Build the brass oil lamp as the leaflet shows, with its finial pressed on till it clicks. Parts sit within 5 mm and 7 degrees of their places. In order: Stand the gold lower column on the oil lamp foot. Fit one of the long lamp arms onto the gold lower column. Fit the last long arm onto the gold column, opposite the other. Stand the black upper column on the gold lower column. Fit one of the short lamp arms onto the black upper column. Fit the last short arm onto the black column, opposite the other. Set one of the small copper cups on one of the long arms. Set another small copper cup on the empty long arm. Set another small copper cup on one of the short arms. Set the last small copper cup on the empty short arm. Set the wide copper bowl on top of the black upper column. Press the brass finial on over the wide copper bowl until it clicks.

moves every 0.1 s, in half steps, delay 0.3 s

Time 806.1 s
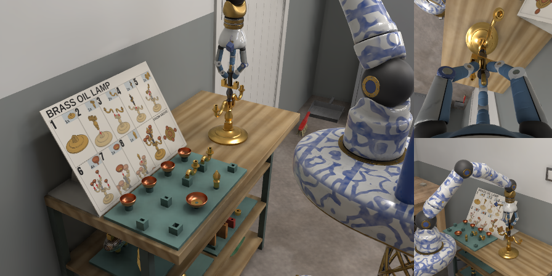C529 R519616567498600501421498561024t500480646i517510647m482511646e574519515

R497466480513516512500
R491474466517518517500
R486492455516522522500
R485512449515526523500
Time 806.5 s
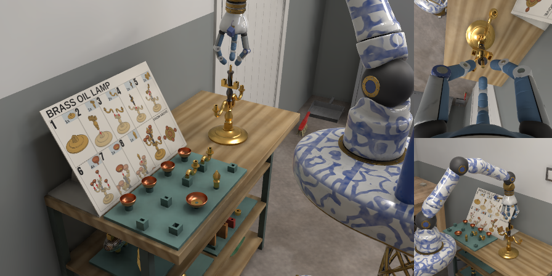C529 R519605566493599507426490566031t500477646i520512647m480512646e578513508

R485526449511528523500
R485530447507528525500
R484532448504530525500
R484534448499530524500
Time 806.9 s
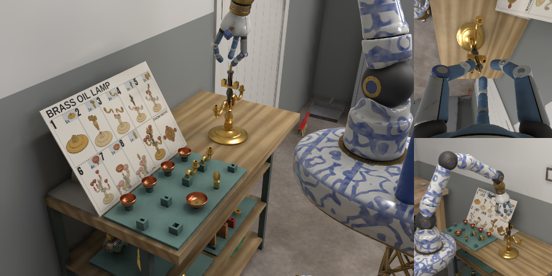C529 R516605557481596520440473575031t500477646i520512647m479512646e583507496

R482534447493530520500
R482534447487532515500
R482534447483534513500
R480536446482534511500
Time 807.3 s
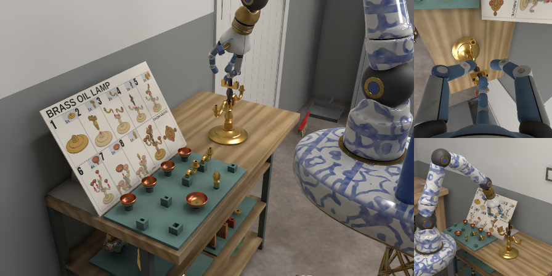C529 R512613544469591526467464587031t500477646i520512647m479512646e583505490

R480538446482532511500
R482540450482532511500
R484544454480532507500
R485548459479532502500
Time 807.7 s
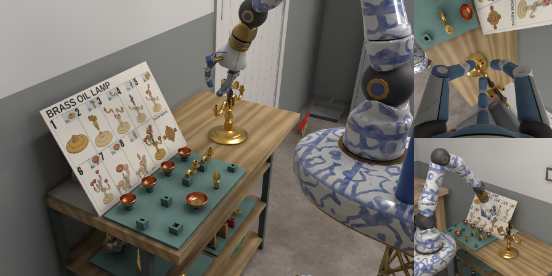C529 R508621533467592523493474596031t500477646i520512647m479512646e578506488

R487552468481532496500
R489554477480530490500
R492556484479530487500
R494558488480528483500
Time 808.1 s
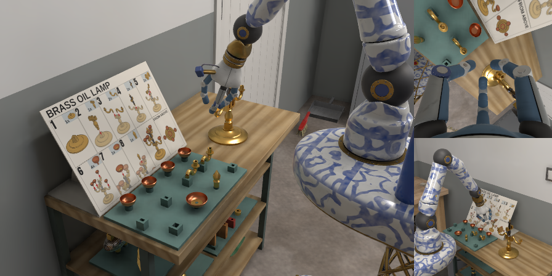C529 R505632524471594517517488598031t500477646i520512647m479512646e569510489

R494558491483526480500
R494556495484526478500
R497548498486522482500
R498538499489516484500
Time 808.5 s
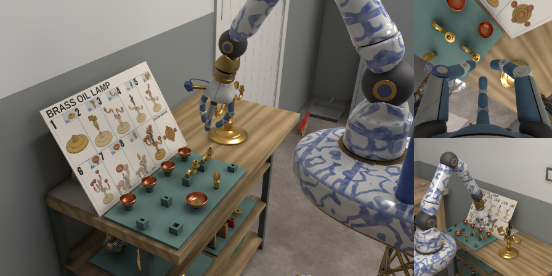C529 R504643521484598509535497594031t500477646i520512647m479512646e556517493

R500528500494510488500
R500518500496506492500
R500508500
hold
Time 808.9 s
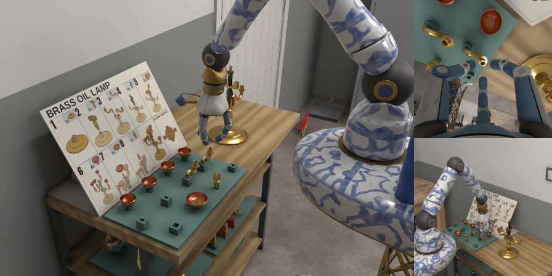C529 R503652520498600501548500588031t500477646i520512647m479512646e547525495

R500498500500500500500
R500498500
hold
R500500500t500502500i498499499m502499500
R500506500t500502499i496498498m502499499
R500514500t500507498i490494496m508495497
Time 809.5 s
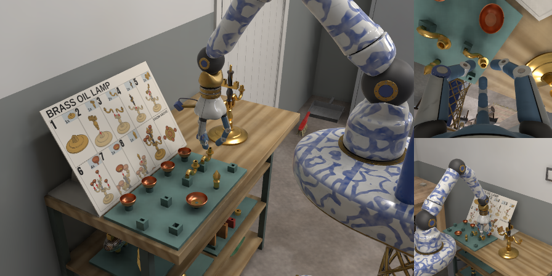C529 R503654520501600500550500587031t500477646i520512647m479512646e546527496

R500522500t500501500i499500500m501500500
R502526501t500505499i495497498m506497498
R502520501t500498501i504502502m498501502
R500514500t500498501
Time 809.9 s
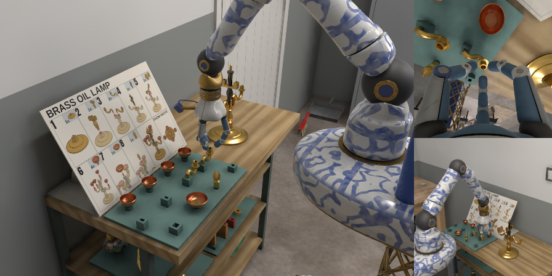C529 R504658520501600500550500587021t500481645i515509645m484509645e545528497

hold
Rm498501501
hold
hold
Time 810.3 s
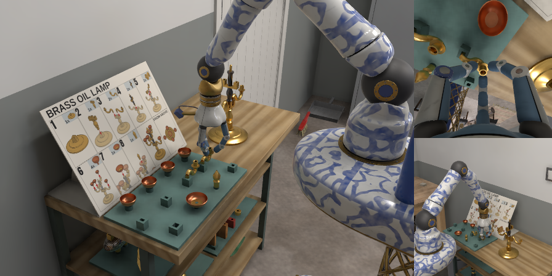C529 R503660520501600500550500587024t500480646i517510646m483510646e543530497

Rt500505500i496498500m504497500
hold
Rt500505500i496498500m505497500
Rt500505500i496498500m505497500
Rt500505500i496498500m505498500
Rt500505500i496498500m503499500
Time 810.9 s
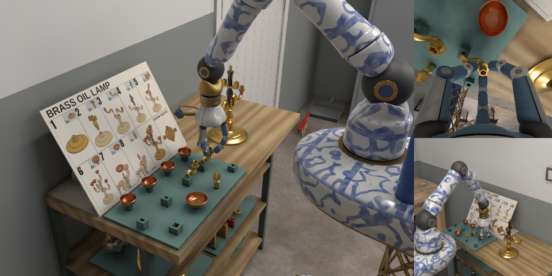C529 R504660520501600500550500587018t500484646i515508646m485508647e543530497

Rt500503498i497498498m505497497
Rt500508495i490494493m512493492
Rt500513492i484490489m518489488
Rt500510495i487493493m514492492
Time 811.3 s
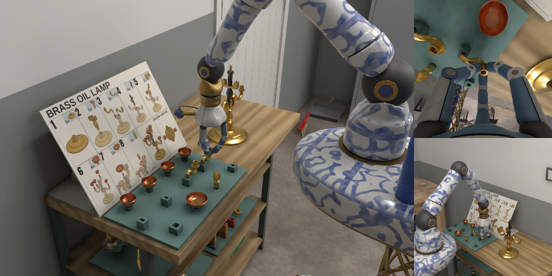C529 R504660520501600500550500587012t500487647i512507647m487507648e543530497

R500500500499500502500i487493493
hold
hold
R499498502499500502500
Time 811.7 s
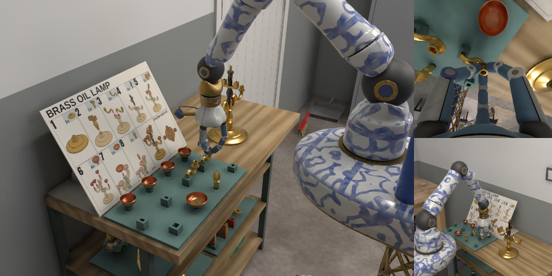C529 R504660520500600500550500587011t500488646i512507646m489507647e543530498

hold
R500494500496500502500
R500488500
R502484501
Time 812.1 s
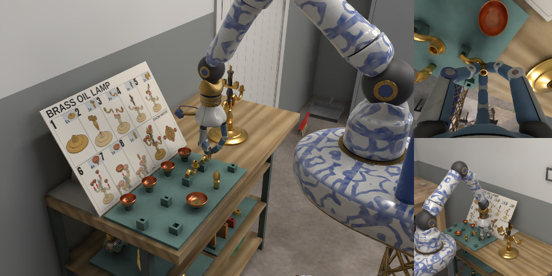C529 R504660520500600499550501587011t500487646i512507646m488507647e544530498

R500480500
R500478500
R500480500e513488502
R500484500
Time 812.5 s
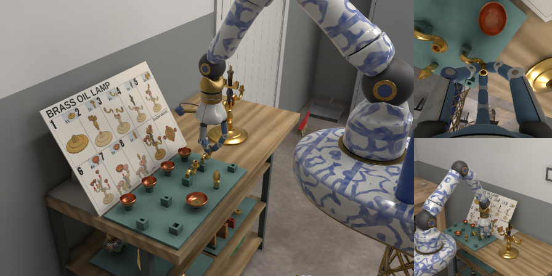C529 R504658520499600497550503587011t500487646i512507646m489507647e546528499

R500488500t500511495i485492491m515490491
Rt500513493i483491489m517489489
Rt500514493i481490488m519488488
Ri481489488
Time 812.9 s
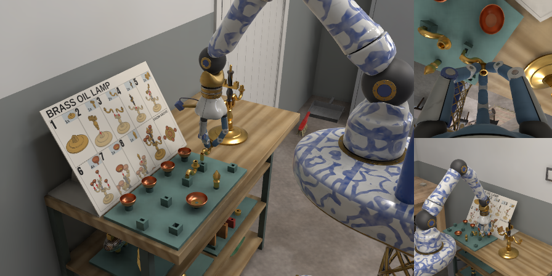C529 R503654520499600497550503587010t500488646i512507646m488507647e548526499

hold
R500494500502502501500m519489487
R500488500502504504500
R503478500506510509500
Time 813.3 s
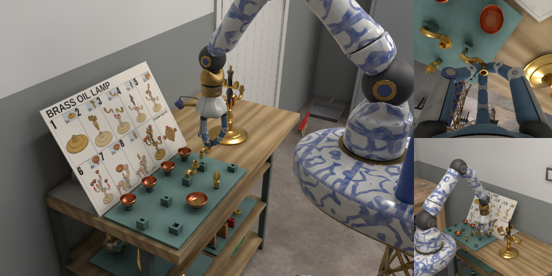C529 R503654520499600497550503587010t500488646i512507646m488506647e548526499

R507468498508516513500
R511456498509520519500
R514450501509524522500
R520448503509528522500
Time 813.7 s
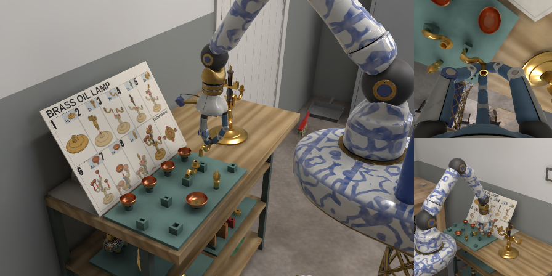C529 R504649520493600501556503583010t500488646i512507646m488506647e552522495

R526450505509530522500
R532456504507530520500
R538460508504532518500
R543464509501534516500
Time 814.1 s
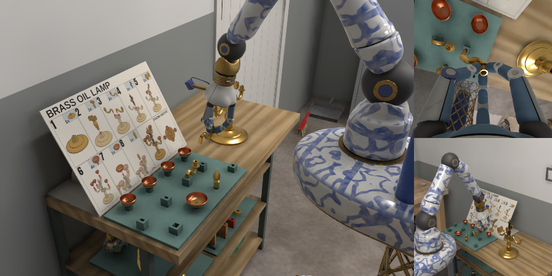C529 R507640521479597510569507572010t500488646i512507646m488506647e563512489

R546466512497534510500
R548470516494534508500
R549472521492536504500
R547472524493536502500
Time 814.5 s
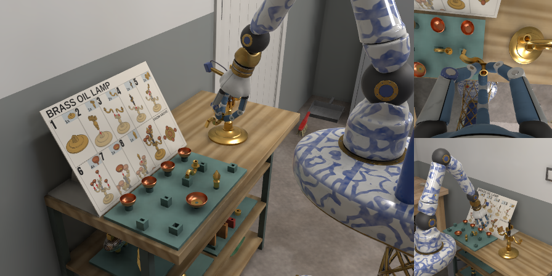C529 R516630523470594519584517551010t500488646i512507646m488506647e575506483

R544472528493536502500
R539472534493536502500
R533470539494538505500
R524470545493536502500
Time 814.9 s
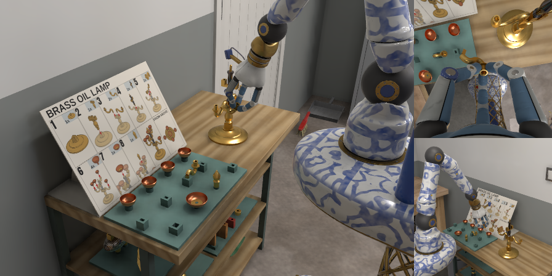C529 R526624528472594522594522526010t500488646i512507646m488506647e584503480

R519472549490534497500
R512474551486534492500t500513493m520490487
R508474550484534491500
R503476550484530488500
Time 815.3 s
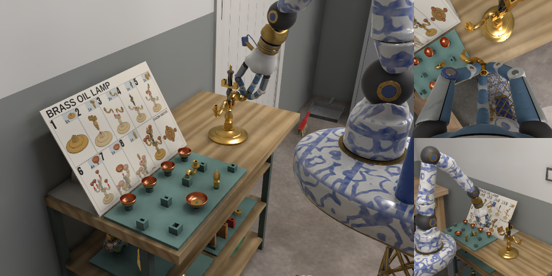C529 R532618536476594523597525502010t500488646i512507646m488506647e587503480

R502478551482530487500
R499480552481528486500
R498482550480526483500
R496488546482522484500
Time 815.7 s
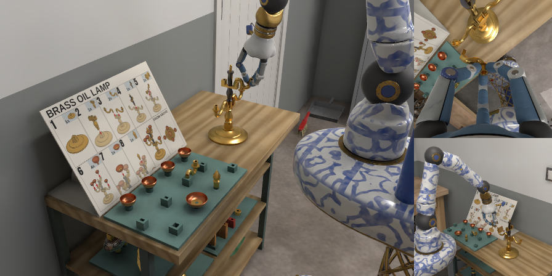C529 R534613547488598516596516476010t500488646i512507646m489507647e579505484

R496496539485518487500
R498502526490512490500
R498506513493508492500
R499506504
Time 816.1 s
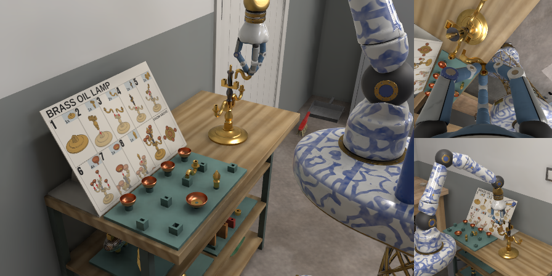C529 R533610558503600501590498456010t500488646i512507646m489507647e567512493

hold
hold
R500498500500500500500
hold
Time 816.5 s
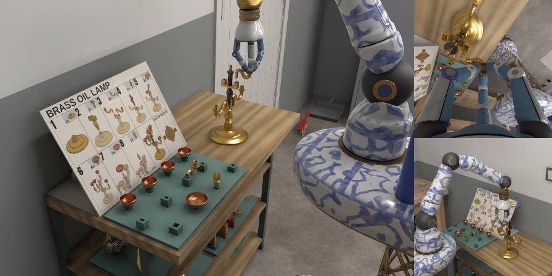C529 R533611559506600498588493453010t500488646i512507646m489507647e563514495

hold
R502502501i480488487
R500506503498502499500
R500508503
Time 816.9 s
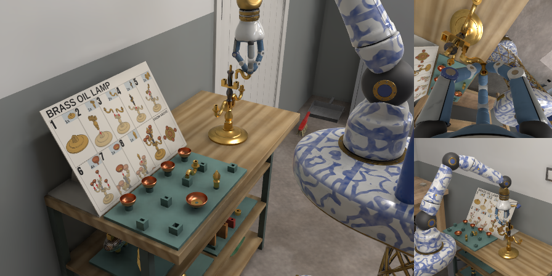C529 R533611559506600498588493453010t500488646i512507646m489507647e563514495

R499510502498500499500
R500510500
R500510500
R500510500
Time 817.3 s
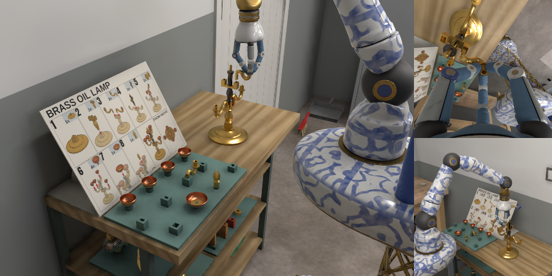C529 R533613560507600497587492452010t500488646i512507646m489507647e562515496

R500510500
R500510500
R501512498
R500510500
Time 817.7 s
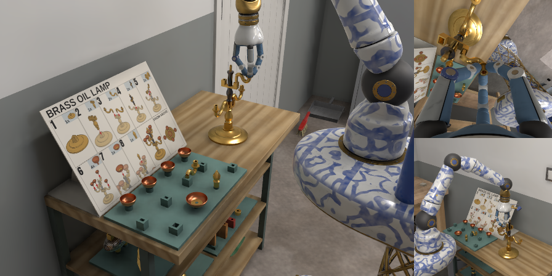C529 R533615560507600496587492452010t500488646i512507646m489507647e561516497

R500508500
R500506500
R500506500
R502504501
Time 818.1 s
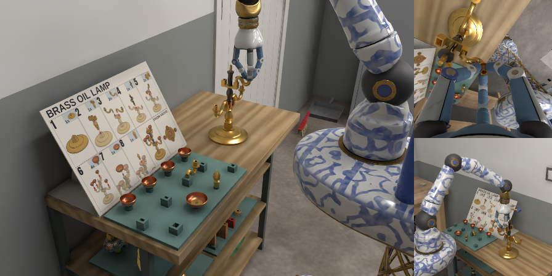C529 R533617560507600496587492452010t500488646i512507646m489507647e560517498

Rt500512494i480488486
hold
hold
hold
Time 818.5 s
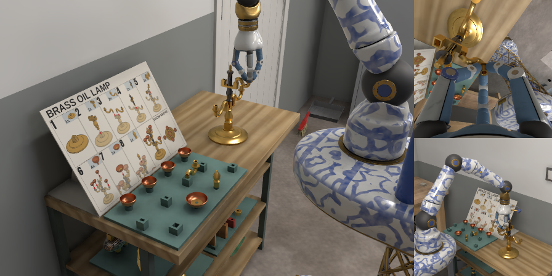C529 R533619560507600496588492452010t500489645i512507647m489507647e560517498

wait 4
Rt500508497i485492491m514492492
R500500500500502500500t500502499i495497498m504498498
Rt500499500i501500500m499500500
Rt500498500i502500500m499501500
Rt500498500i502501500m498501500
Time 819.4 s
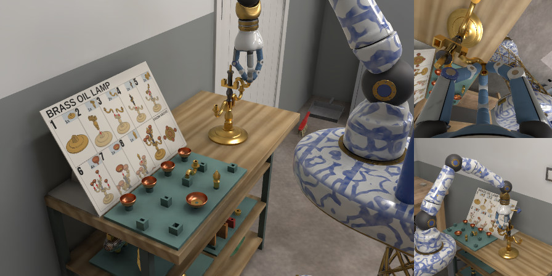C529 R533619560507600496587492452010t500488646i512508647m489507647e560517498

Rt500498500i502501500
R498488499t500494500i505503500m494503500
R498476499t500492500i506503499m493503499
R498468499505496504500t500493500
R496468495508490509500i503501500
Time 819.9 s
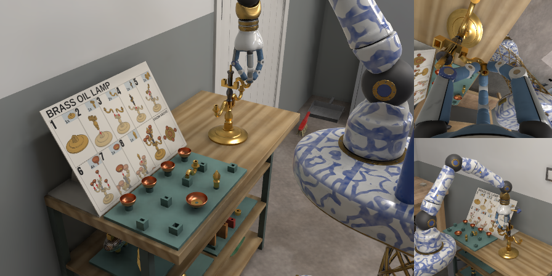C529 R533618560507600496587492451018t500484646i516509647m485509647e560517498

R489470482513484512500
R483478470518480516500
R477492461520478517500
R473508455519476519500
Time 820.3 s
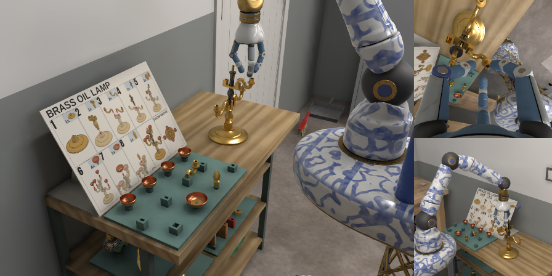C529 R531611558500600505591502459030t500477646i521512646m480512646e566512493

R472520454520472517500t500499501
R472524454520472517500
R472526454519470514500
R472528454516470512500
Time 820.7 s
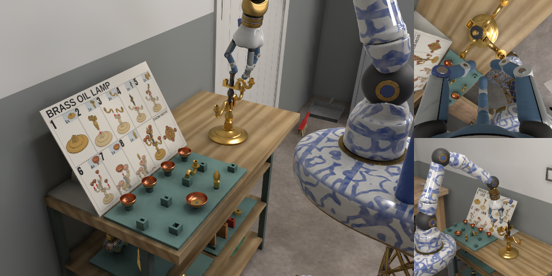C529 R526612550486598516595517476031t500477646i521512647m480512646e575506485

R470532453514468508500
R468532452512466504500
R466532452510464500500
R466532452507464498500
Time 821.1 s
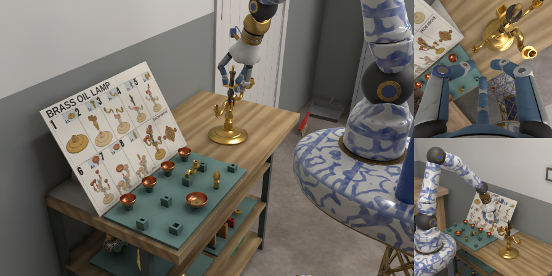C529 R519618540473593524596527501031t500476647i521512647m480512646e578505482

R467534451505462496500
R467534451505462496500
R466532452508464496500
R464532451506464495500
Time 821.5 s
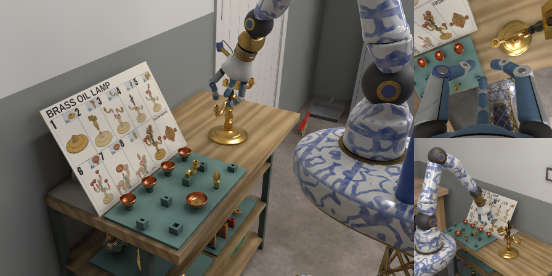C529 R511627528468592521591524532031t500476647i521512647m480512646e574506483

R465532449503464492500
R467532453501466488500
R468532456497468483500
R466534458497468480500
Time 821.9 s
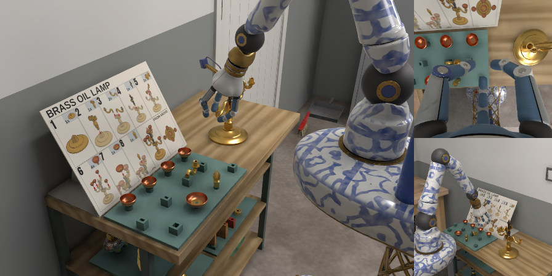C529 R504633519467593517582519554031t500476647i521512647m480512646e567509483

R470536460495470479500e452530507
R473538463495472476500e451534509
R475542467493472475500
R477544471492474477500
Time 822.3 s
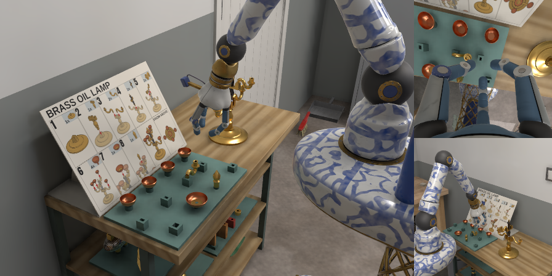C529 R497642508480598508567508573031t500476647i521512647m480512646e557515483

R484542481494478481500
R490536490495484484500
R496526495497490488500
R498516499498494493500
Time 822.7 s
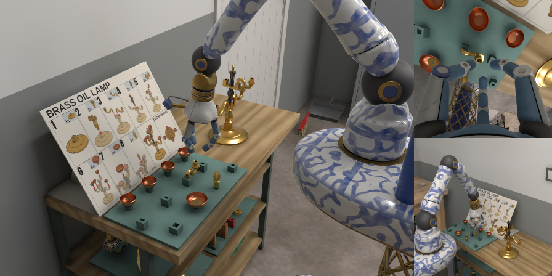C529 R494651502496600501554501584031t500476647i521512647m480512646e546524485

R500506500500496497500
R500502500
hold
hold
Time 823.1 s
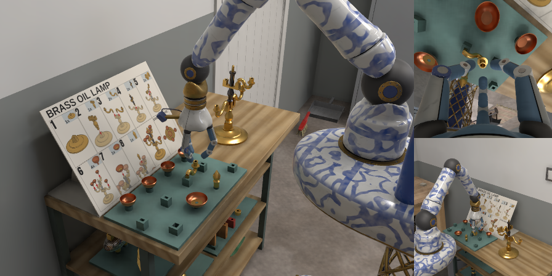C529 R493654502501600500550500586031t500476647i521512647m480512646e542528486

R502506501t500503500i498499500m502499500
R500512500t500504499i496498499m503498499
R501520498t500508497i490495496m509495496
R501526498t500502499i498499499m501499499
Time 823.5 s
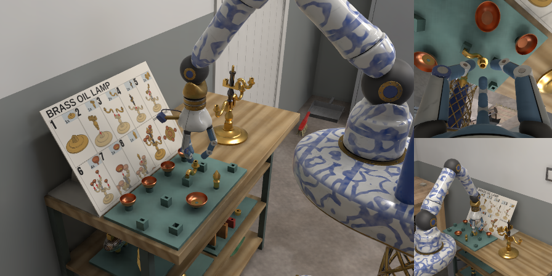C529 R493655502501600500550500587029t500478647i520511647m480512646e541528486

R500522500t500498501i502501501m499501501
R500514500499500502500i504502502
hold
Rm499500501
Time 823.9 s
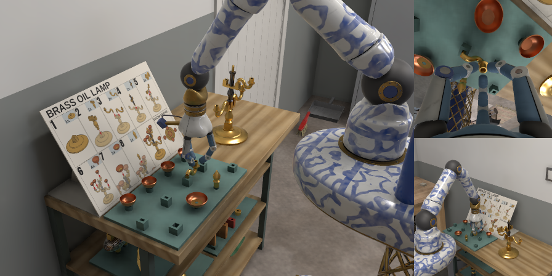C529 R493660502501600500550500587023t500480646i517510646m483510645e539531487

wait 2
Rt500505500i496498500m504498500
hold
Rt500506500m505497500
Rt500505500i496498500m505497500
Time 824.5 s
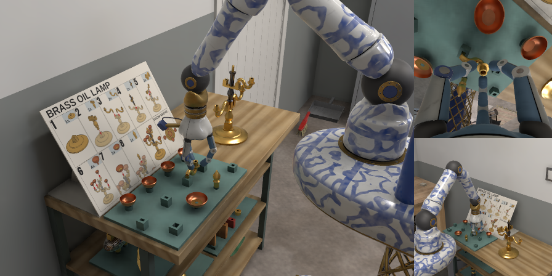C529 R493660502500600500550500586026t500479647i518510646m482510647e539531487

Rt500505500i496498500m505497500
Rm505497500
Rt500502499i499499500m502499499
Rt500507496i493495496m509495495
